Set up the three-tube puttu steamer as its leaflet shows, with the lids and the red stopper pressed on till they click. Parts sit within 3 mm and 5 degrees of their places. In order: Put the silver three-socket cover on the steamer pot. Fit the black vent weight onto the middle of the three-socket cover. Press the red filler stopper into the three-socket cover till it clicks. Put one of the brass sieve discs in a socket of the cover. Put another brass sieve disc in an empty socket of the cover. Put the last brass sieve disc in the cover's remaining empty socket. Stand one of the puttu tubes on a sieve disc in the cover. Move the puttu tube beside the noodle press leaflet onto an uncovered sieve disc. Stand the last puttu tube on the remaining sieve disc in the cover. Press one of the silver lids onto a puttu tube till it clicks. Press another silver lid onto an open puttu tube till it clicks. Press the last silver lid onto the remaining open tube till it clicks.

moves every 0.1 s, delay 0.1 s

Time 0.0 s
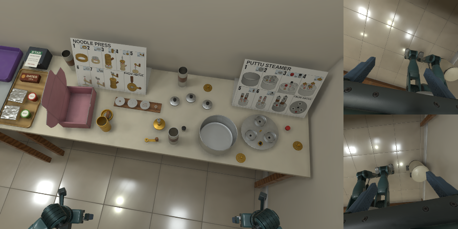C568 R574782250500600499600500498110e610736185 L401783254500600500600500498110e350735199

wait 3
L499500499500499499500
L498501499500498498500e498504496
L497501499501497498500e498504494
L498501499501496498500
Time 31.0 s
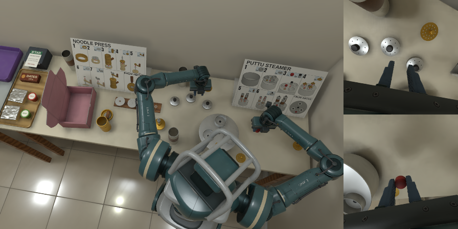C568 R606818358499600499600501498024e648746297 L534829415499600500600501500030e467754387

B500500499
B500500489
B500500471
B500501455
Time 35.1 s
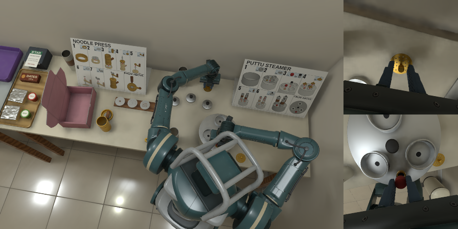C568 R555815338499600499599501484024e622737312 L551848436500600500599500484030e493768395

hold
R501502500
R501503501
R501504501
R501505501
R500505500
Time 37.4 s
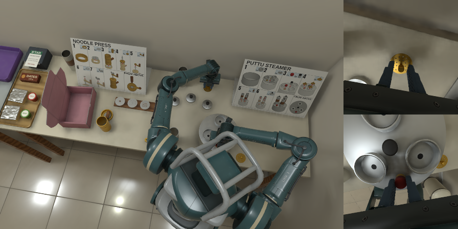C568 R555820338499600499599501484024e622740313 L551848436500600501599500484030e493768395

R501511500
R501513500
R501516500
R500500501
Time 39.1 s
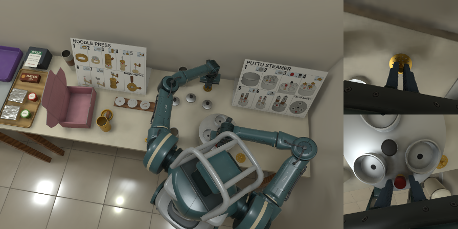C568 R555820339499600499599501484036e622741313 L551848436500600500599500484011e493769395

R505477500500502500500 L501474492
R523479501500507500500 L503465479
R541487502500512500494 L505461467
R552495503500515500500 L508462460
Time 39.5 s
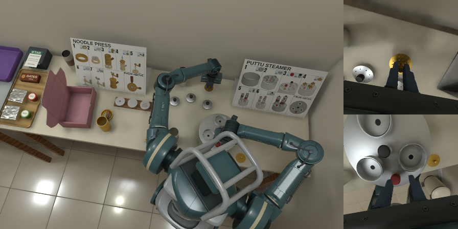C568 R559813339499600499598501479036e626738309 L552839432500600501599500484011e488763395

R555501503500517499500e530501467 L508464457
R555504503499519499500e527502467 L507466455499500501500
R555505503500521500500e524504467 L507467453
R555506503500522500500e521507469 L508469451
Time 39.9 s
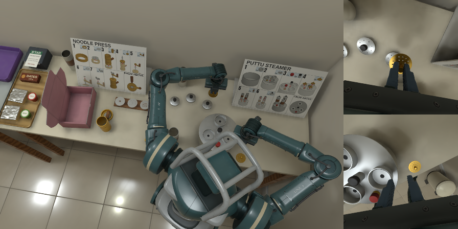C568 R584813340499600499588500453030e638738295 L555822413500600501599500484011e483754395

R555507504500523500500e518505470 L509471451
R553508504500524500500e515507473 L509474450
R554508504500524499500e513508476 L509478449
R554509503500524499500e511508478 L509486448
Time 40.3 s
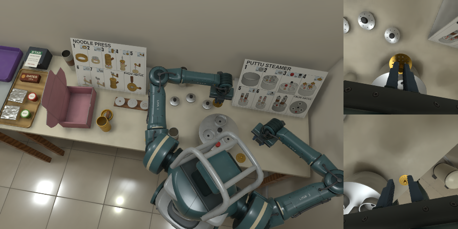C568 R606816342499600500567501426030e646741282 L558810392500600501599500484011e483746394

R553509503500524500500 L509496451
R553510503500524500500 L506510464499500501500
R553510503500523499500 L504518480
R553511503500523499500 L501515492
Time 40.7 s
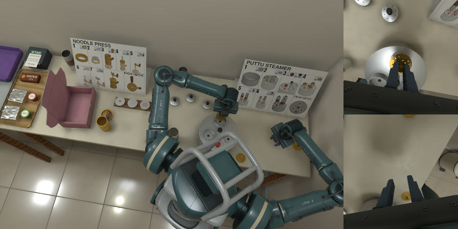C568 R626819343498600500542500409030e650745274 L561809375500600501599501484011e488743393

R553512503500522500500 L500506498
R553513503500521500500
R552514504500520500500e500507503
R550516504500518499500
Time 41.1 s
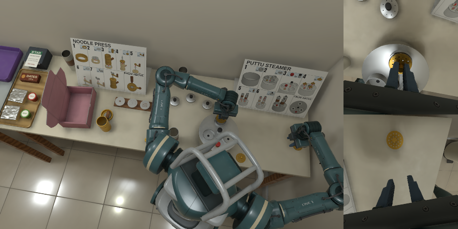C568 R651825344499600500507500400030e652750272 L561813373499600500599501484011e490745393

R547517503500515499500
R537518502500512499500
R525517502501508499500
R512510501501504500500
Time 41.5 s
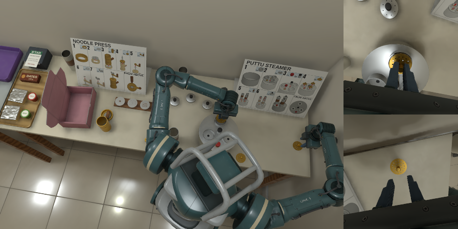C568 R669832346499600500486500401030e652754275 L561813373499600500599501484011e490745393

R503503500500501500500
hold
hold
hold
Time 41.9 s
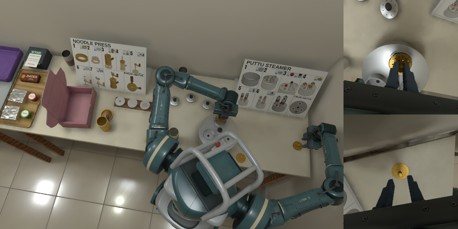C568 R671834346499600500484500401030e651756276 L561813373499600500599501484011e490745393

R500502501
R499509502
R498517502
R499523502
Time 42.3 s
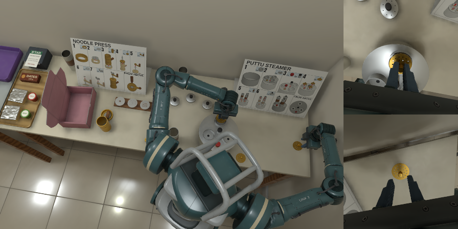C568 R670836346499600500484500401030e651757277 L561813373499600500599501484011e490745393

R500525501
R500522500
R500517500
R500509500
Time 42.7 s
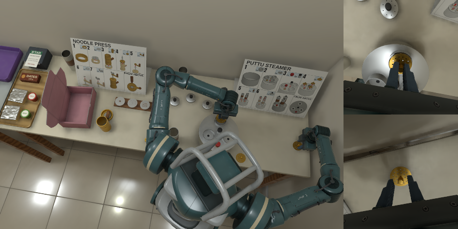C568 R670845347499600500484500401030e651762279 L561813373499600500599501484011e490745393

R500503500
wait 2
L500501499
L500502498
R500500500 L499504497
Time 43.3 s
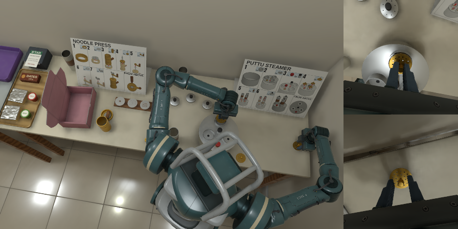C568 R670847347499600500484500401030e651763280 L561813373499600500599501484011e490745393

L499504497
L499504498e500499500
L500504499e500498500
L500505500
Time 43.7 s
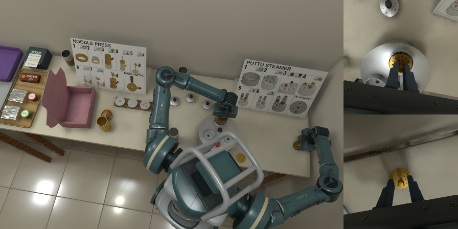C568 R670847347499600500484500401030e651763280 L561815372499600500599501484011e490745393

L500506500
L500506500
L500505500
L500505500
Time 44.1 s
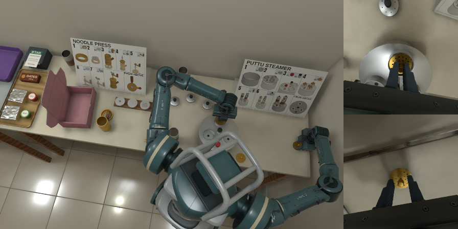C568 R670848347499600500484500401030e651763280 L561817372499600500599501484011e490746393

L500505500
L500505500
L500505500
L500505500
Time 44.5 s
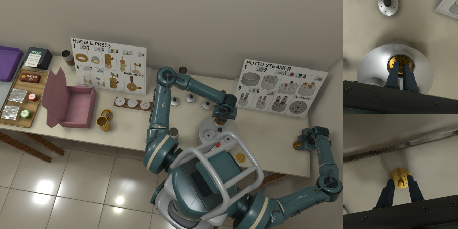C568 R670848347499600500484500401030e651763280 L561819372499600500599501484011e491747394

L500505500
L500506500
L500506500
L500500500
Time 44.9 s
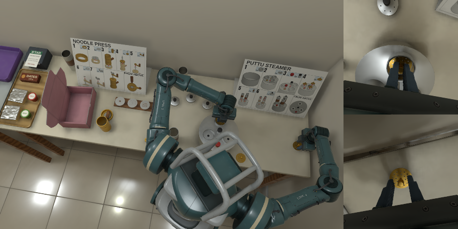C568 R670847347499600500484500401030e651763280 L561821372500600501599500484011e491748394

hold
hold
hold
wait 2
R500500500500500500470 L500500500500500500510
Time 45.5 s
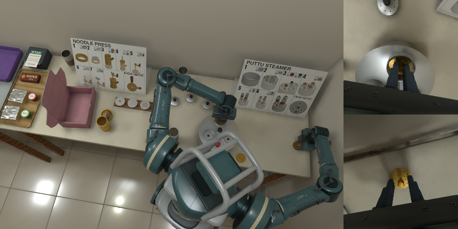C568 R670847347499600500484500401030e651763280 L561821372499600500599501484011e491748394

hold
hold
hold
hold
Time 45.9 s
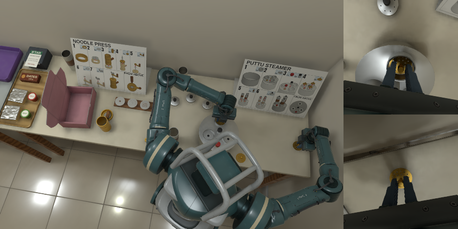C568 R670847347499600500484500401012e651763280 L561821372499600500599501484021e491748394

hold
R500497500500499500500 L500496500
R500489500500496500500 L500485500
R500480500500492500500 L501473497500499500500
